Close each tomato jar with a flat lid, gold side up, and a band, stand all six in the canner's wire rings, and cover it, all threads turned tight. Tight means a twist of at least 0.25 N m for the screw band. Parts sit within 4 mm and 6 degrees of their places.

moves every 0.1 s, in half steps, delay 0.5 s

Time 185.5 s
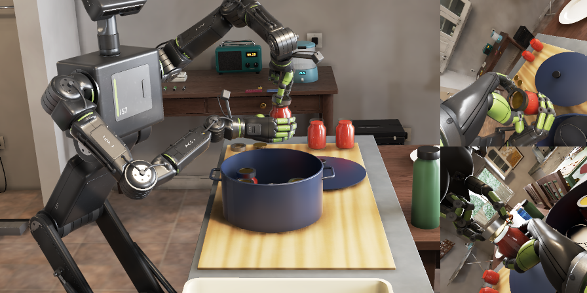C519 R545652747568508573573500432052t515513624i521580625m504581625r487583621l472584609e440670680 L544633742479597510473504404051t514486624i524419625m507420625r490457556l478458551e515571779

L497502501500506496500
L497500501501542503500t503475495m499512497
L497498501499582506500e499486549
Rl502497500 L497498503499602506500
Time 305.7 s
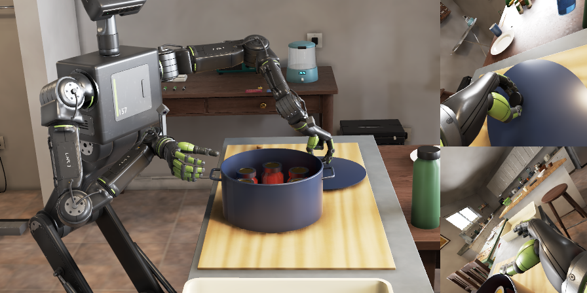C519 R489651664594511467468496405086t515496624i521597625m504597625r488598621l472596606e397684667 L576694764500600500409500458029t515474623i524430625m505431624r490460562l479461556e528612818

L498482499t502472490m499514495
L498464499t502473491m500513495r500499499l500499499
L498440499499504497500i498515496e494472515
L496418498499510497500t503474491r499499499l500499499
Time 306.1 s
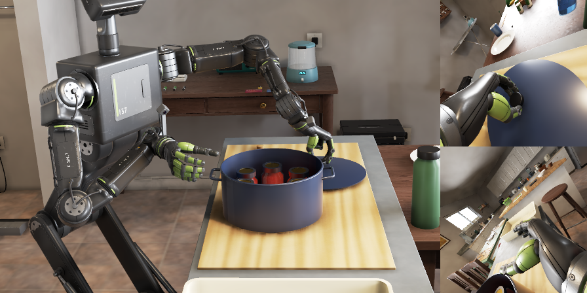C519 R489651664594511467468496405086t515496624i521597625m504597625r488598621l472596606e397684667 L576694764500600500409500458029t516474624i525431625m506431625r490460559l479461553e528612818

L496408498500512500500i498514496m500512495r499499499
L496406498500514500500t502475492
L497406497500516500500r500498499
L494408493500516500500
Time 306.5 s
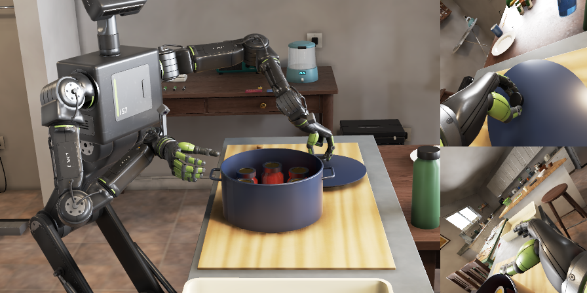C519 R490651664594511467468496405086t515496624i521597625m504597625r488598621l472596606e397684667 L577691764499600500409500458029t515474624i524431625m505431625r490459557l478459552e528611819

L487408484500516500500e491468507
L480412474500518500500e493464497
L473420462500518500500
L467430451501518498500
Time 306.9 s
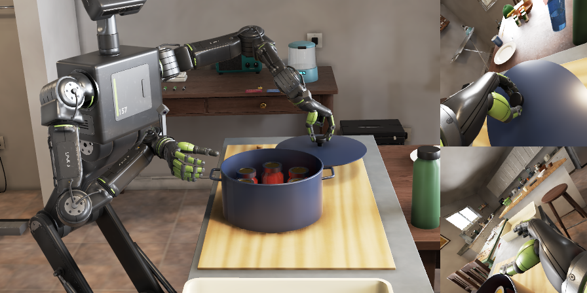C519 R489651664594511467468496405086t515496624i521597625m504597625r488598621l472596606e397683667 L576671764500600500405500467029t515475624i524431625m506431625r490458556l478458551e525605824

L460446442501520498500
L455460433500520500500
L452476429500520500500t503474491
L451490427500520500500e508480451
